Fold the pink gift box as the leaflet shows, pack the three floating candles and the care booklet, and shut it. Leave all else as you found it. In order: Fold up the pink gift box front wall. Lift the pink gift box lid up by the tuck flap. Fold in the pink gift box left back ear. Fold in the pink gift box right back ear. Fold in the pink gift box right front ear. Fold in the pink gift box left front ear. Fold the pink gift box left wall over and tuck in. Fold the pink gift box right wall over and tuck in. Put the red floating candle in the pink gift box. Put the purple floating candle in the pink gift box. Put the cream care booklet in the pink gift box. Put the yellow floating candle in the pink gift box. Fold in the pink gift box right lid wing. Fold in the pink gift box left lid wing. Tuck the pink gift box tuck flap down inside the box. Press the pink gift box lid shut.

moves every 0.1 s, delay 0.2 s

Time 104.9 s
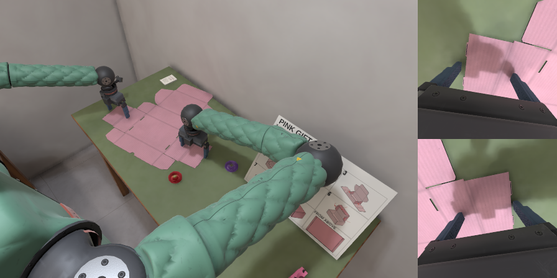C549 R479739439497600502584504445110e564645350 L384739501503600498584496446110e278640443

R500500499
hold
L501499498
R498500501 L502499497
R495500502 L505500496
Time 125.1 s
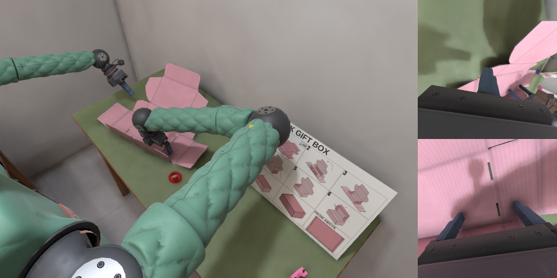C549 R441739446511598517583500445110e537639378 L401725520555580478566442452000e284644446

L517519490501499500500
L514500483502499502500
L505483479503499504500
L500474474505499505500e488483497
L502477469507499505500e488484496
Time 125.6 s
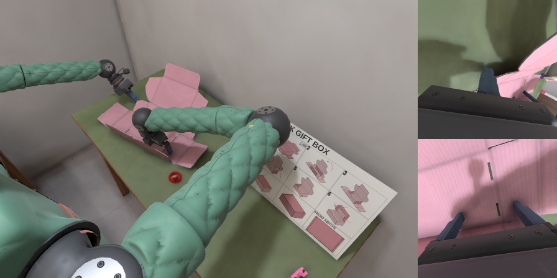C549 R441739446511598517583500445110e537639378 L406734516555581482567443453000e285646446

L507479466507499507500e491486497
L513482465506499509500e500490502
L521489466506499511500e510494508
L524497469506499511500e518499512
L526505475506499510500e524502515
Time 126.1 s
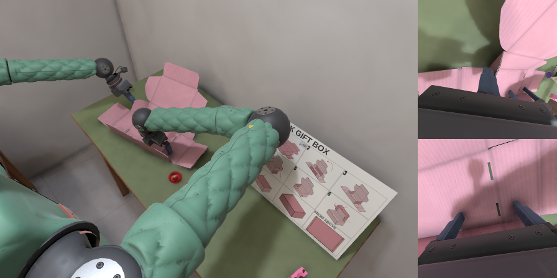C549 R441739446511598517583500444110e537639378 L410724500545589492574458448000e280638445

L527510482505499508500
L526515490503500507500
L524517497501500506500
L519517501
L513514502
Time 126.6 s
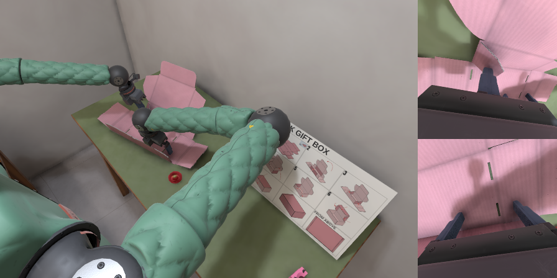C549 R441739446511598517583500444110e537639378 L422729491531595500580474446000e293640452

L505507502
L502500499500500501530
L501496496498500506500
L501495493496501512540
L495495492493501517540
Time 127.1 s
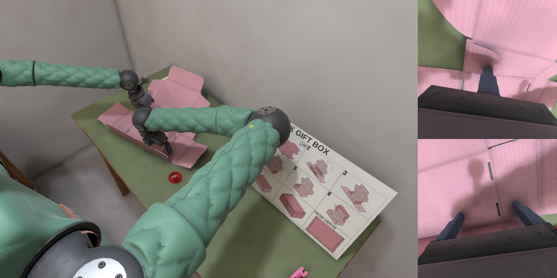C549 R441739446511598517583500444110e537639378 L427734492528596500581476447000e298642454

L487495492491502519540e528493513
L480498492489502520540e527493512
L480500494488501519540
L487500498485501518526
L495496503481501516500
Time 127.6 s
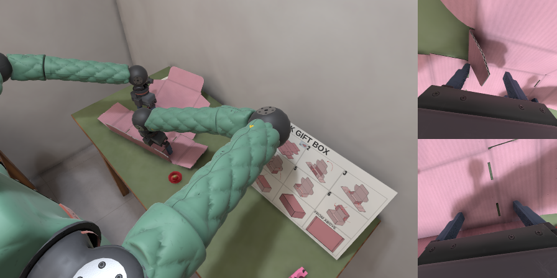C549 R441739446511598517583500444110e537639378 L421733488498599486584494446094e309638459

L500493505479501515500
L501494505479500514500
L502504503487500509500
L501514502
L496515495502500499500e505507500
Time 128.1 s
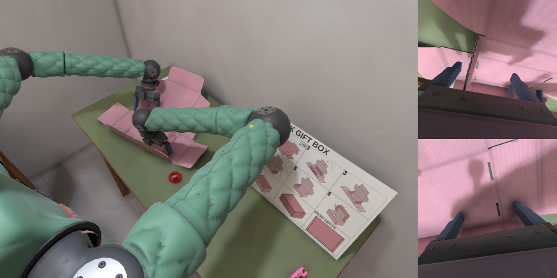C549 R441739446511598517583500444110e537639378 L419732491473585455585499447110e327642464

L493511487506500497500
L489506481510500494500
L488502478512500493500
L485503473509500494500
L484504471
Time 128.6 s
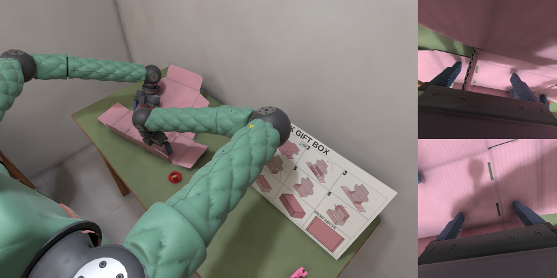C549 R441739446511598517583500444110e537639378 L416737486476590462584500446110e318641461

L484505472499500500500e486501495
R502506499 L486505475e490502496
R504492499500499501500 L491507483
R510478500501498502484 L495509490
R524473499504497507500 L498508494
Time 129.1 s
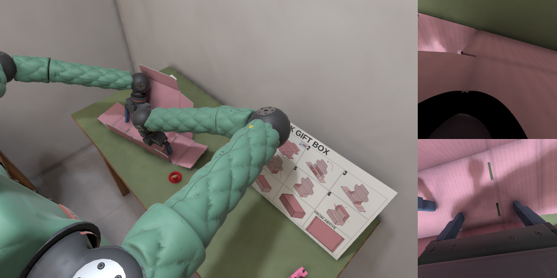C549 R441739446511598517583500445110e538639378 L409738475479592468584501446110e308640458

R539480495507498512465
R553489493509498517500
R557491494510498519479
R558494498511497522500
R557494504512497525480
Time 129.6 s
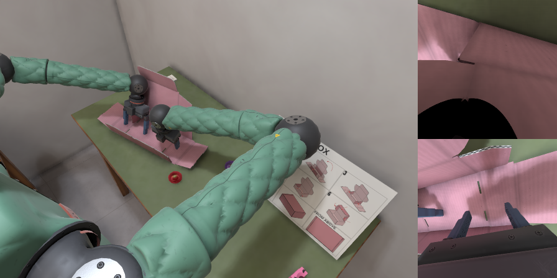C549 R458730444492596527583521449065e562638355 L409739474480593468584500446109e307641458

R552496515512497526500
R543496527511497525500
R531498534509498517500e503519486
R521500533
R509499521502500501500
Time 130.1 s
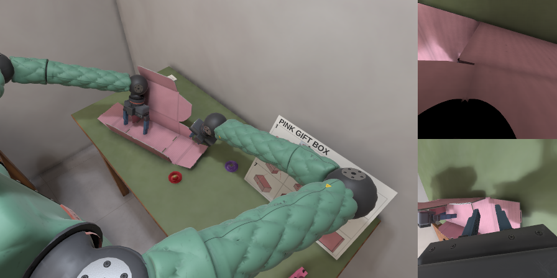C549 R484728451454577543568562461035e577647328 L409739474480593468585500447109e306641458

R502500507
hold
hold
hold
hold
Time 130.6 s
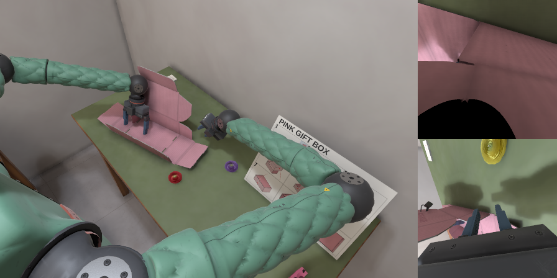C549 R488728458452575545566565463035e576648329 L409739474480593468585500447109e307641458

R499499499
hold
hold
hold
R483504507501501500500
R468507513
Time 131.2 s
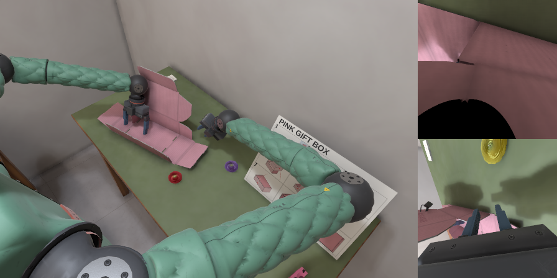C549 R488728458452575545566565463035e576648330 L409739474480593468585500447109e307641458

R467505500504502499500
R478499481506503496500
R482497471507504492500
R478496474506504488500
R471497482503505484500
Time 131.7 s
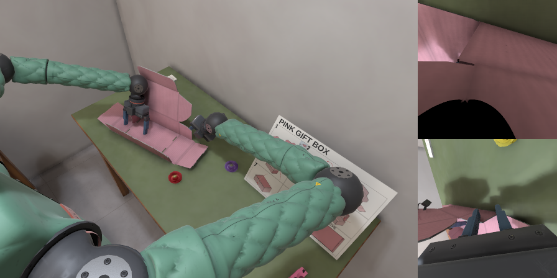C549 R476730457456574551568565465035e573651333 L409739474480593468585500447109e307641458

R466497490500506482500
R464496501498505481500
R466497509496504482500
R472498516496504484500 L498507497498500501500
R478498520497504487500
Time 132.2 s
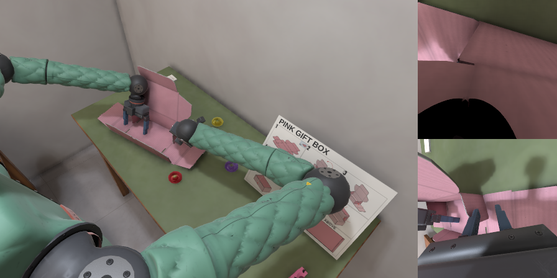C549 R461729452483582555580544459035e563655347 L409739474480593468584500446109e307641458

R486499522499503491500
R491499525501502493500
R498499522501501495500
R501499518
R501499509
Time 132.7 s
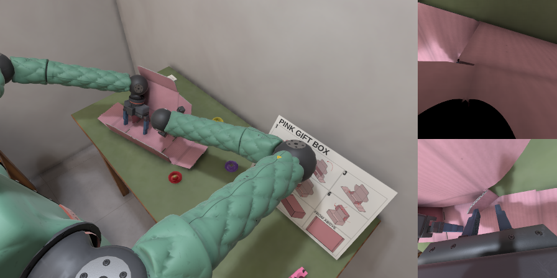C549 R453729464502584554584528454035e550653363 L409739474480593468584500446109e307641458

R501499500
R503498484 L498507496
R506497467499500501500
R515497461497499503500
R524498465496498505491
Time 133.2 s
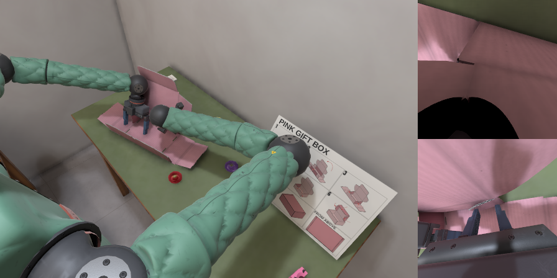C549 R453729463503584553584527454035e552652361 L409739474480593468584500446110e307641458

R526499468495499505500e526494472
R521499466494499504483e522491476
R516498465494499503500e519492478
R515499463494499503490
R507497454492499503500
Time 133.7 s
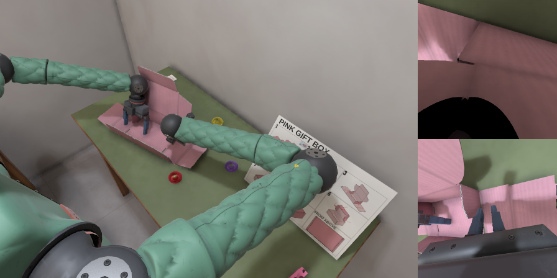C549 R463728445495588547583529453018e566649346 L409739474480593468584500446110e307641458

R496495441488499503495
R483496438487499503500
R474499444488499503500
R468501463491499503500
R463502483494499503500e483508522
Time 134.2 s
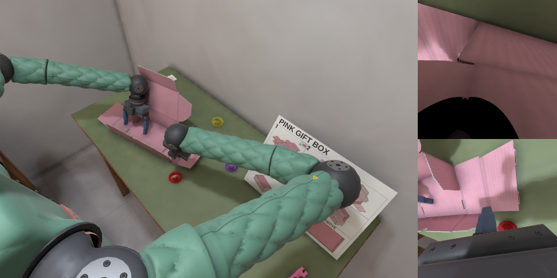C549 R461727419490594531583526450000e571648338 L409739474480593468584500446110e307641458

R459501506496500499500
R457498523498500495500
R459496534499500492500
R466495537499501492500
R481496534
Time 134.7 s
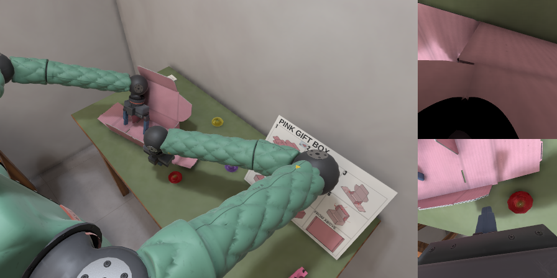C549 R442728419491597523583520448000e556650358 L409739474480593468584500446110e307641458

R496497531
R509499524
R512498520501500500500
R509498513
R504499506
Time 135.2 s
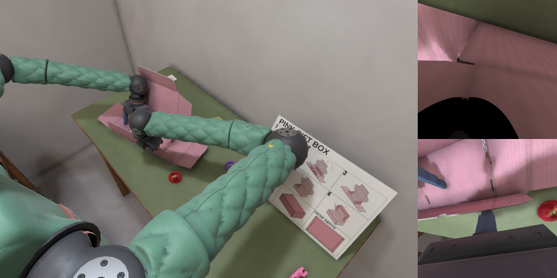C549 R437727435497598522584514447000e548648367 L409739474480593468584500446110e307641458

hold
R501499500
hold
R501499499
R497499493
R493499487
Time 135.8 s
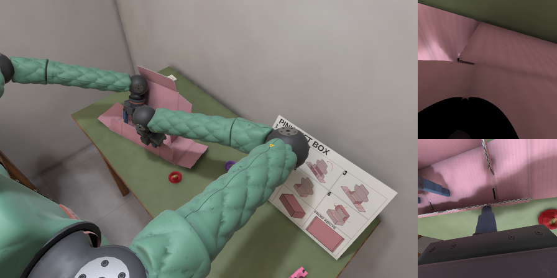C549 R439727438497597523584515447000e548648367 L409739474480593468584500446110e307641458

R494499477500499501500
R499500468500499504500
R515505459500499508500
R532511455500499510500
R530509467500499508500
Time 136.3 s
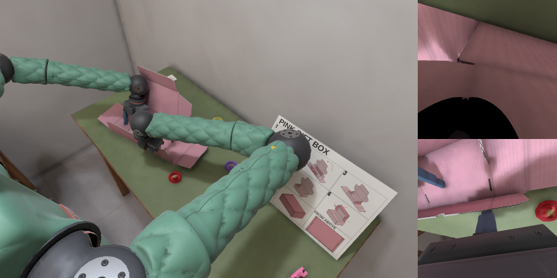C549 R437727428494597523584518448000e554650359 L409739474480593468584500446110e307641458

R514504484
hold
R498499500
hold
R504500502499500500500
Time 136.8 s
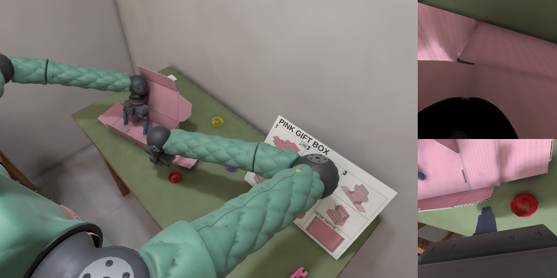C549 R446730418485596523582525449000e563653348 L409739474480593468585500447109e307641458

R507502506498500500500
R515499515496500501500
R523495524494499503500
R522493531494499504500
R515497535495500503500
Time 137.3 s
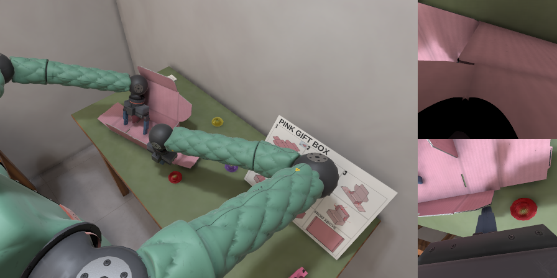C549 R450730422484597518582523448000e564651348 L409739474480593468585500447109e307641458

R501500540496500503500e483499522
R490502543496500502500
R480505536496499502500
R474508527496499502500
R472509515497500502500
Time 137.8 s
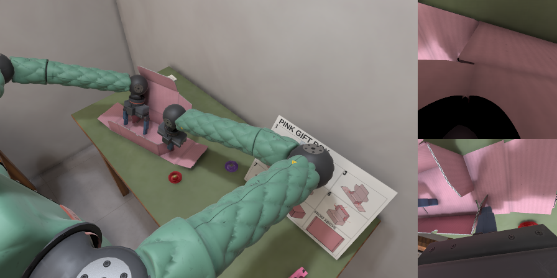C549 R452730441478597509581523447000e556650358 L409739474480593468585500447109e307641458

R471509507499500502500
R472508500
R475506495500500501500
R481504492500500500500
R487503492
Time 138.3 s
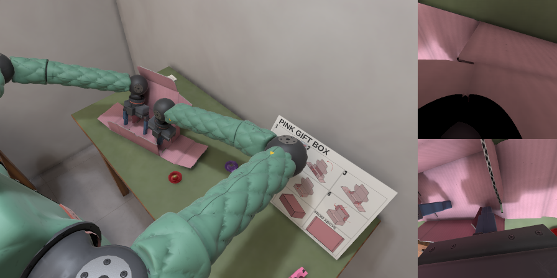C549 R438735447475597505581523447000e546655366 L409739474480593468585500447109e307641458

hold
R500499499
R514495504501500500500
R529492507502500499500
R539490502505501499500
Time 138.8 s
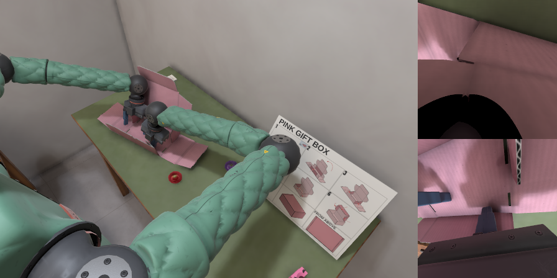C549 R434736446476597505581523447000e545655367 L409739474480593468585500447109e307641458

R540489492507501499500
R536479489504501498500
R529467493497500496510
R517460500492499492508
R505459506490499490540
